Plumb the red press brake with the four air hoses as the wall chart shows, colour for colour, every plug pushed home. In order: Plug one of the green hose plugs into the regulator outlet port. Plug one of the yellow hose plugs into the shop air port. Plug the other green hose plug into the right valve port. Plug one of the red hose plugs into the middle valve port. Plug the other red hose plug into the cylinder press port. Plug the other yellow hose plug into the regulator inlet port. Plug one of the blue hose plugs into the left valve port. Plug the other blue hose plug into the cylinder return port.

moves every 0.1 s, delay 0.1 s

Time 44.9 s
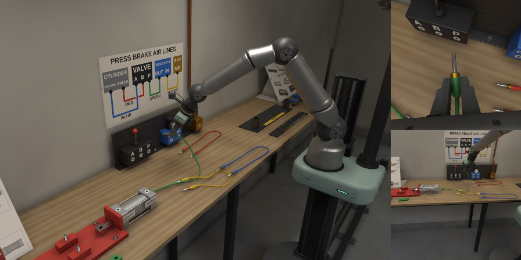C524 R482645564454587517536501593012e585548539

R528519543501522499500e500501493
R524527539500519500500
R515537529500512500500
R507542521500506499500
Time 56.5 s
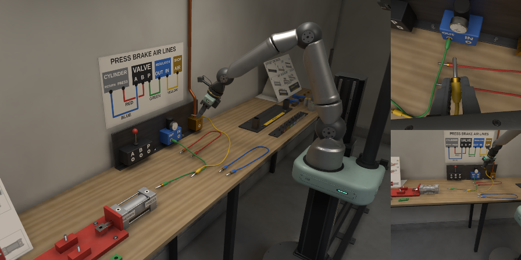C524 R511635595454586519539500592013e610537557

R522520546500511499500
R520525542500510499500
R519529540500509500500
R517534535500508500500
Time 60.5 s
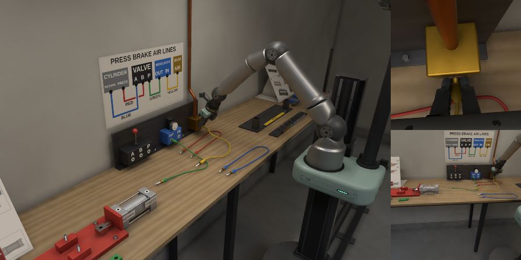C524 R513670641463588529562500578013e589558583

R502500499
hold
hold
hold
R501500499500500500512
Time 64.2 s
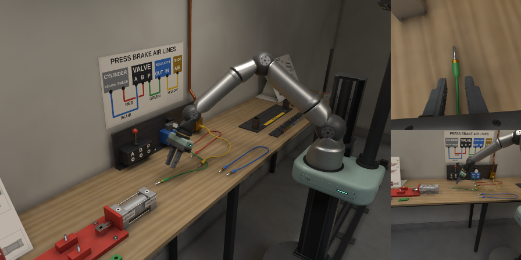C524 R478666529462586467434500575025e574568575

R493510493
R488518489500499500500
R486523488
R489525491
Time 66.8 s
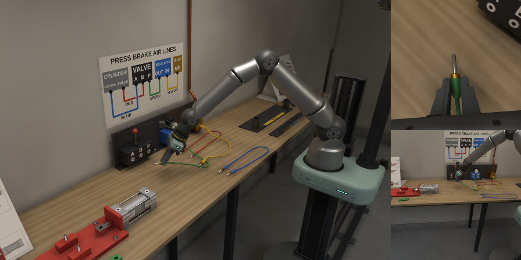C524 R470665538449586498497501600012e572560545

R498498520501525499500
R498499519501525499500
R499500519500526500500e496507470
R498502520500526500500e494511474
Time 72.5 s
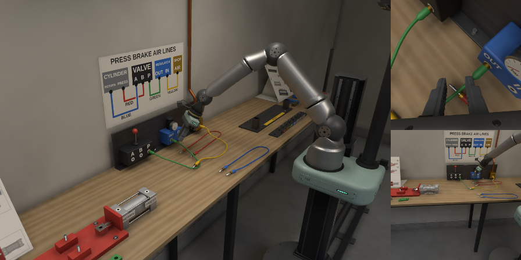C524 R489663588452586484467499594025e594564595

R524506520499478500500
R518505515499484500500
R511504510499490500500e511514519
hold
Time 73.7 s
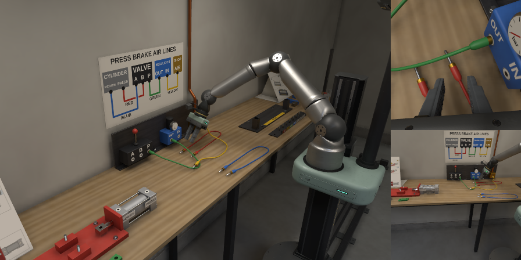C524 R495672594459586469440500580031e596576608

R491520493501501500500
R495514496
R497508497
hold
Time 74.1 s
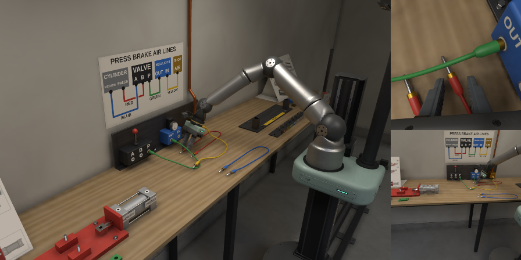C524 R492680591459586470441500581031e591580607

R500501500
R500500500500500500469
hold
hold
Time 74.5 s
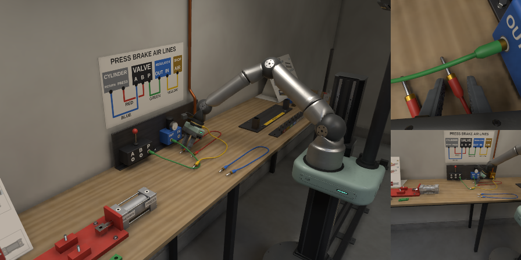C524 R491680591459586470441500581012e591580607

hold
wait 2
R504500503
R510498507
R517492513
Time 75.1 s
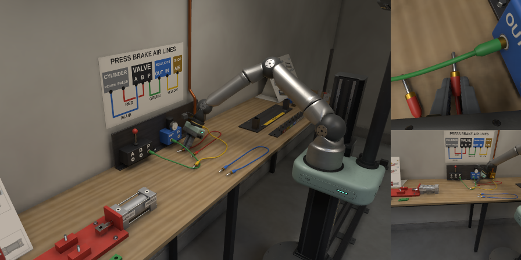C524 R494680593459586471441500581012e593579608

R520483515
R515471508500499500500
R504462498500497500500
R491466481500494500500
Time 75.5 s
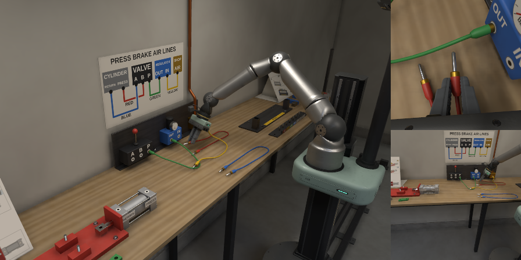C524 R499668596460586470440500580012e601572608

R481476466499491500500
R474484458500493499500
R473488458
R472492458500507500500
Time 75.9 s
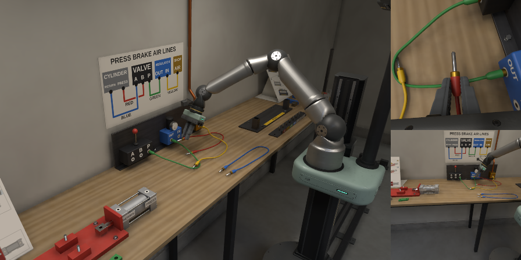C524 R489660580463587466433500574012e592570600

R472497460500516500500
R476501466501522500500
R480502473501525500500
R483503479500526500500
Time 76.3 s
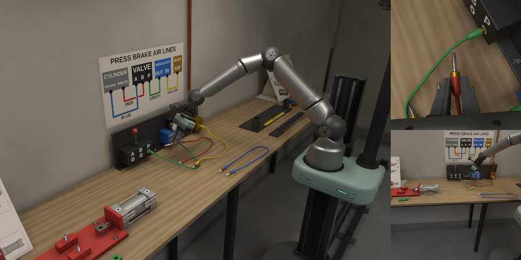C524 R478659565455587479458500591012e583563582

R485504481500526499500
R487504483501526499500
R487504483501526499500
R488504484501526499500e486501446
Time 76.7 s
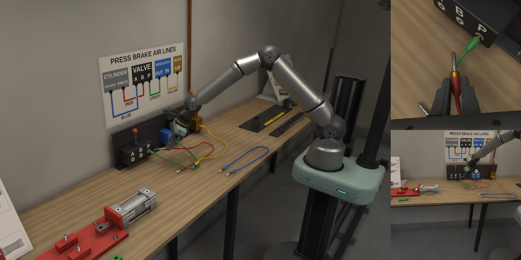C524 R471662556452588500501501600012e575559559

R488505484501526499500e487505447
R489505484500526500500e487510446
R488505483500525500500e488514448
R488506485501526499500e486520454
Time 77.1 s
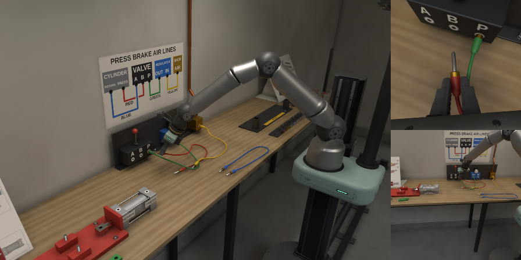C524 R466663549455588515534501594012e569563536

R486508487501525499500e484526461
R482512494500520499500e483530475
R480514502500514500500
R484511506500507500500
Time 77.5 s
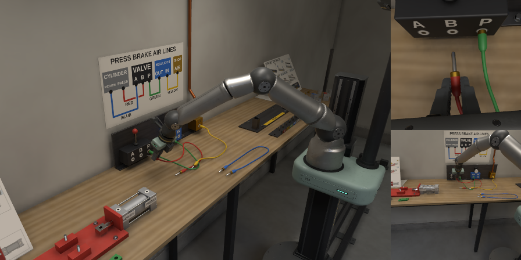C524 R459668547463588528561500579012e562576525

R491507505500502500500
R496503504
hold
hold
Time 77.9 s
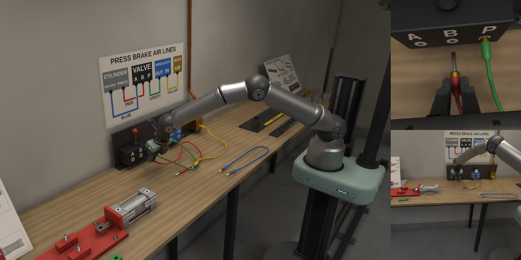C524 R456670548464588529562500578012e559579526

hold
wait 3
R496498503
R493497506
R492500507
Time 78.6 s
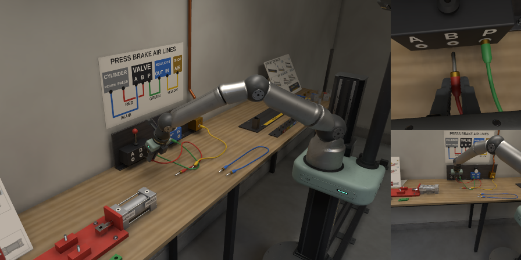C524 R455669550464588529562500578012e559580527

R493503506
R493502505
R494500504
R496499503
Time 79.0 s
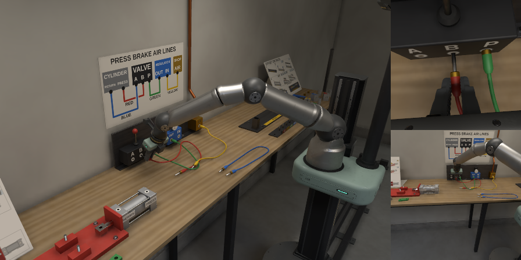C524 R452670552464589529562500578012e557583529

hold
hold
hold
hold
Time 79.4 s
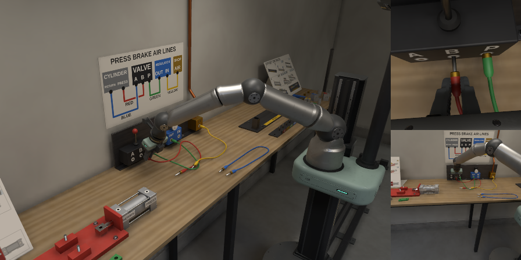C524 R452670552464588529562500578012e557583529

R496500503
R492500507
R490500508
R488500510
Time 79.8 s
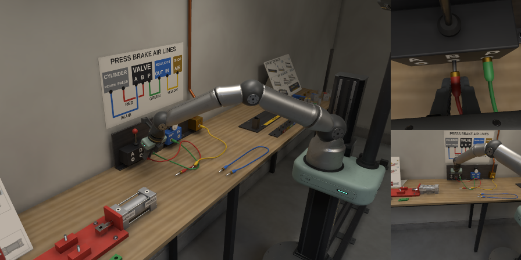C524 R449670554464589529562500578012e555586531

R488500509
R486500511
R486500511
R490499508
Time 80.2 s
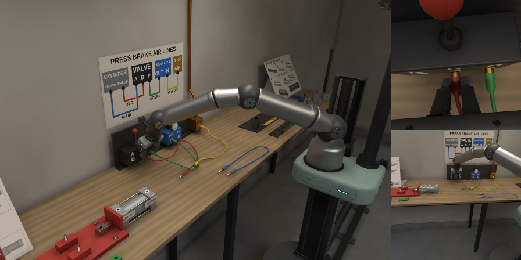C524 R447670556465589528562500578012e553590533

hold
hold
hold
hold
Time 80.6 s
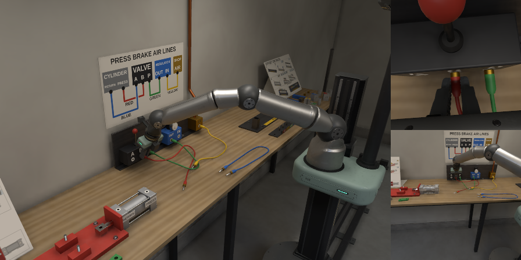C524 R447670556466590528563499578012e553591533

R497499503
R501499500
R502499499
hold
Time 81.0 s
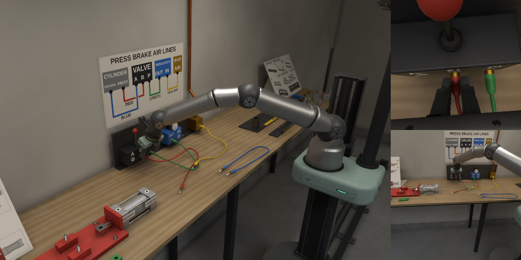C524 R447670556464589529562500578012e554588532

hold
hold
hold
hold
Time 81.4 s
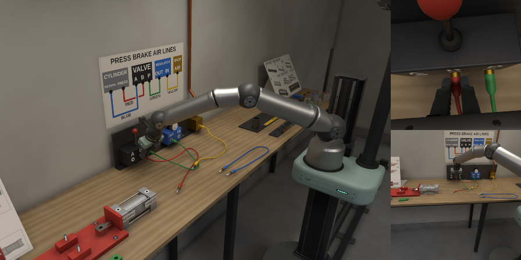C524 R447670556463589529562500578012e554588532

hold
hold
hold
hold
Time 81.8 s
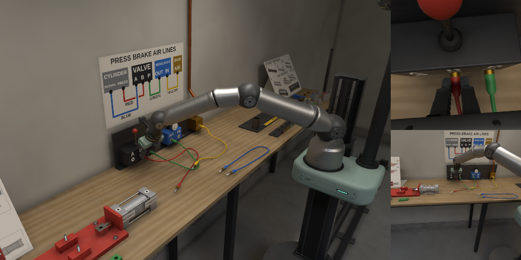C524 R447670556463589529562500578012e554588532

hold
hold
hold
hold
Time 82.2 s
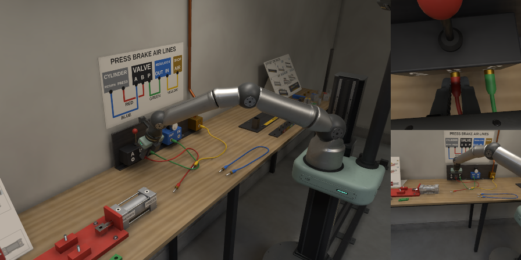C524 R447670556463589529562500578012e554588532

hold
hold
R502499499500500500512
R501499500
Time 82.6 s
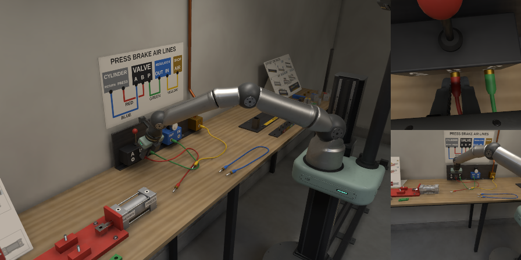C524 R447670556463589529562500578017e554588532

hold
R500499500
R503494498
R506488495501499500500
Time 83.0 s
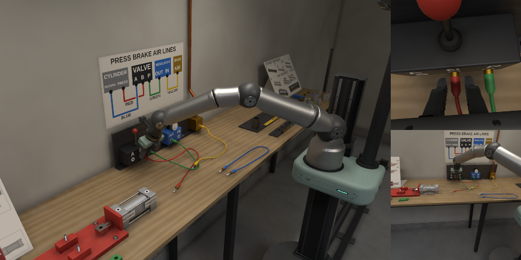C524 R448668555463588529562500578024e555587532

R512481490501493500500
R518478485500485500500
R520483483500478501500
R519493483500473501500
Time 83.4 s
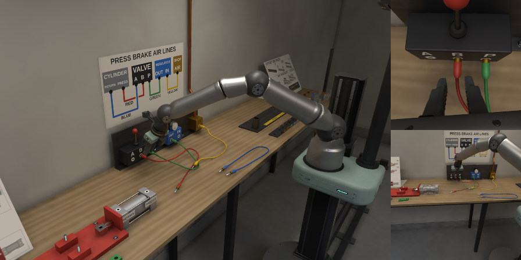C524 R454661549457588521545500590024e562573532

R518498484500472500500
R519498484500472500500
R519500483500471500500
R519501484499471500500
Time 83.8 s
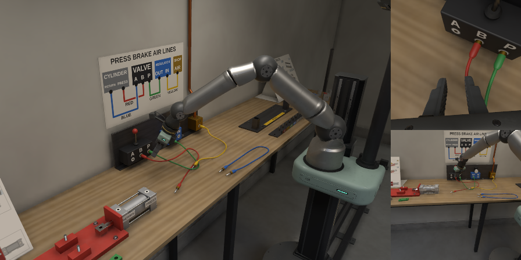C524 R463660542452588502502499600024e569563544

R519501485499472500500
R520502484499472500500
R520503484499471501500
R520504485499471501500
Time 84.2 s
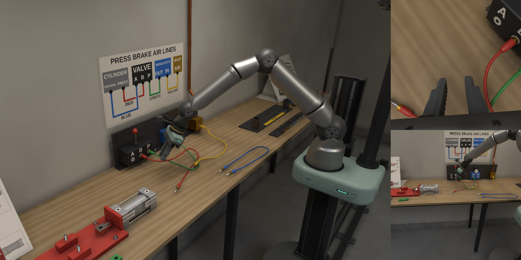C524 R473661534456587478455499589024e573562560

R521504485499472500500
R521505484499472499500e501516537
R521506485499471500500
R521507486499471500500
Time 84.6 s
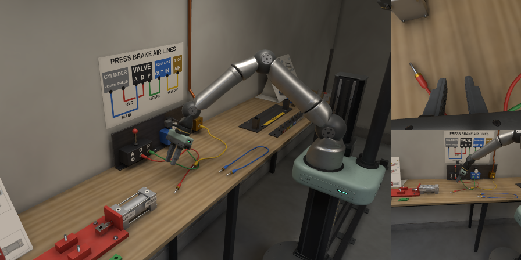C524 R481663528467587463425500566024e575567576

R521506486499473500500
R519506488499476500500
R514504492499483500500
R508503495500490500500
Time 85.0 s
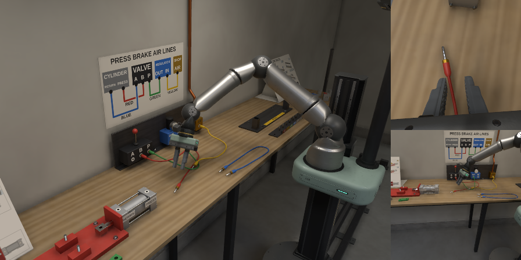C524 R488665523481586453407500536024e574574583

R504501497500495500500
hold
hold
R499503495500500499500
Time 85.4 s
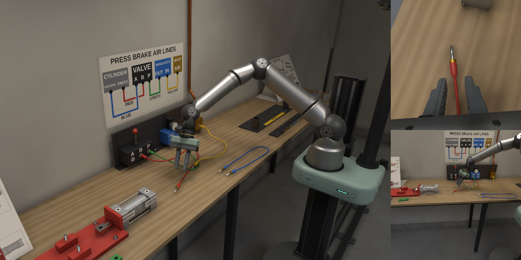C524 R489665522483586452405500532024e573575584

R498507489500499499500
R497512482
R496515480500499500500
R496518484
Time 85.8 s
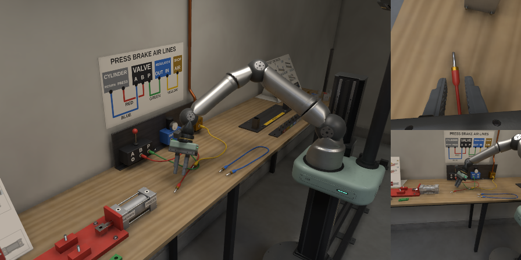C524 R488670515485586452405500531024e569578580

R498520492500499500500
R500519497
R500517500
R500512500
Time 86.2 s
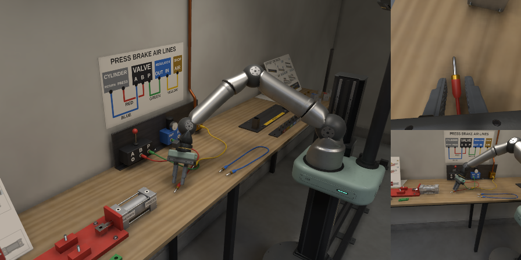C524 R488679513486586452404501530024e565583579

R500507500
hold
hold
R500500500500500500475
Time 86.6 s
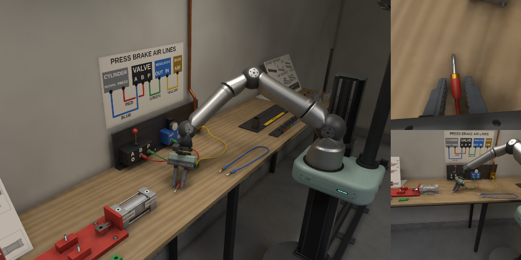C524 R488680513485586452405500530024e565584579

hold
hold
hold
hold
hold
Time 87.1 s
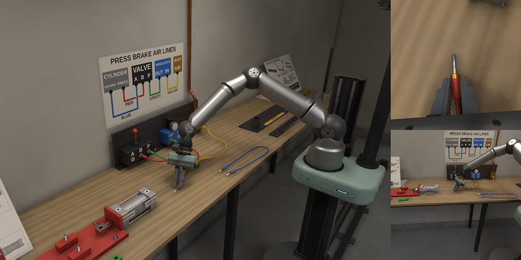C524 R488680513485586452405500530012e565584579

R500494500
R502487498501499500500
R508481489504494499500
R515480478507488498500
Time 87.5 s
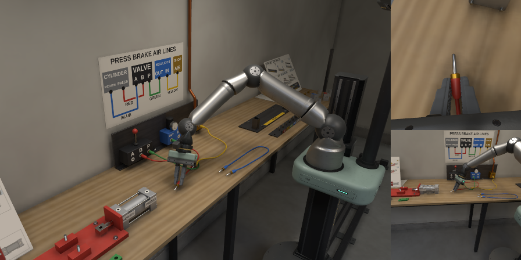C524 R489675511488588453403500526012e566580577

R520487470511483498500
R521496467514480499500
R513497470517480500500
R503493477520483501500
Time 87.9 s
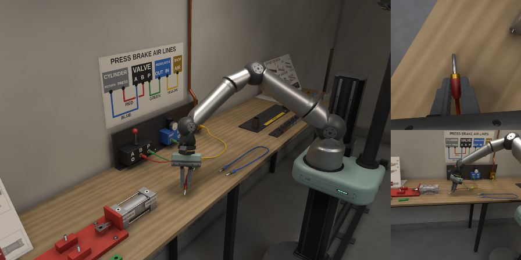C524 R496671498500596470400500498012e563575560

R494490482522486502500
R487487486523488503500
R482485490523490504500
R478484492524491506500
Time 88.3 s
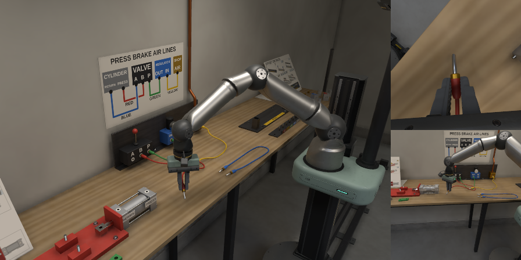C524 R492666491500600504402501479012e561575538

R475483494525491507500e497515453
R474482495525491508500
R473481496524492509500
R472480494523492510500
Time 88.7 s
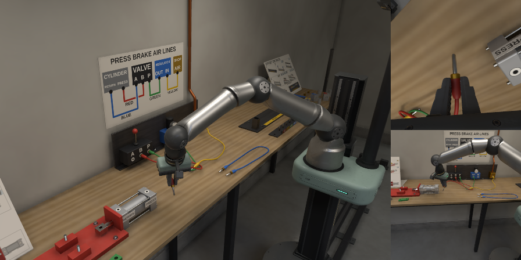C524 R481658489487592538406500467012e559582518

R472480494524491510500
R472480494524492511500
R472479493523492512500
R472482493522492512500
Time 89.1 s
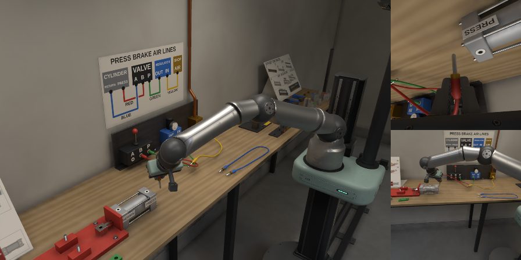C524 R467647486466567566411500454012e561595500

R476493493519493511500
R481504494515494509500
R489509497509496505500
R495510499504498502500
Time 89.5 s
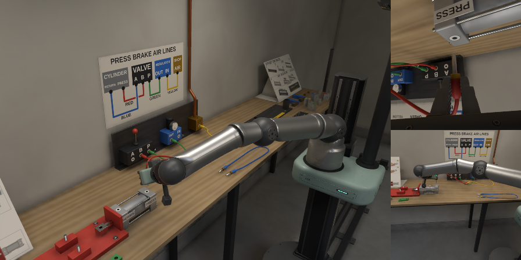C524 R461648484456551574414500448012e561610491

R499506500
hold
hold
hold
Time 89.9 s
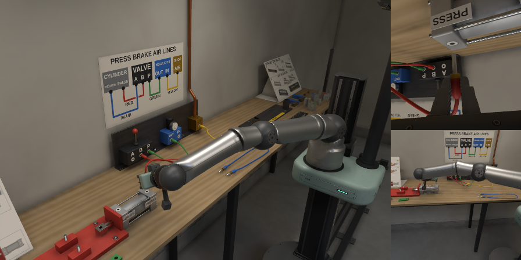C524 R461650484455550574415500448012e561611491

hold
hold
hold
hold
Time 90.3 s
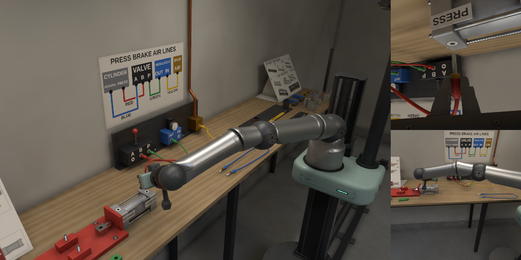C524 R461650484455550574415500448012e561611491

R501505500501500500500
R501510499502500501500
R500511500
R499509502
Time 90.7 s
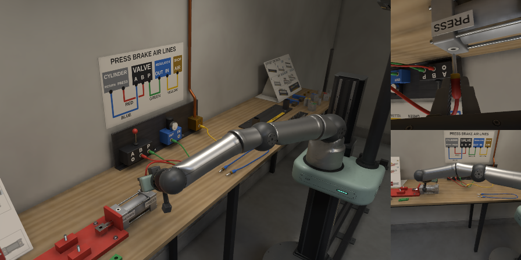C524 R461653483454548575415500448012e561612491

R499508502
R499507500
hold
R500501500
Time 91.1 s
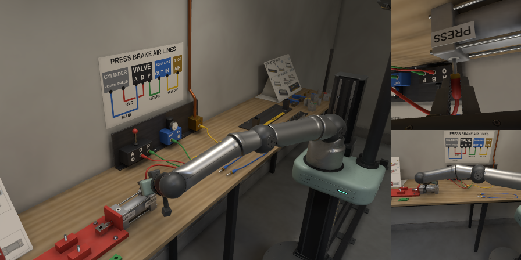C524 R461656484455548575415500448012e561614491

hold
hold
hold
R500505500
R500510500
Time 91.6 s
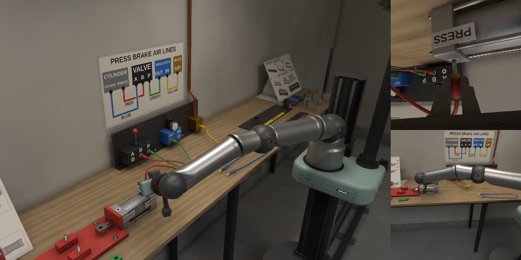C524 R461656484454548575415500448012e561614491

R500514500
R500518500
R500517500
R500519500
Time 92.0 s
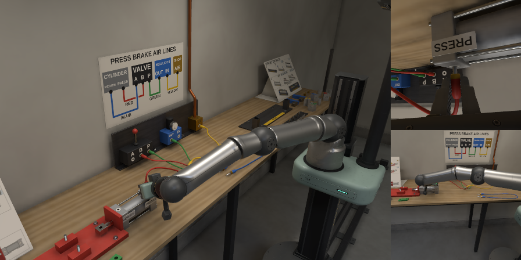C524 R461660484454547575415499448012e561617490

R500517500
R500512500
R500512500
hold
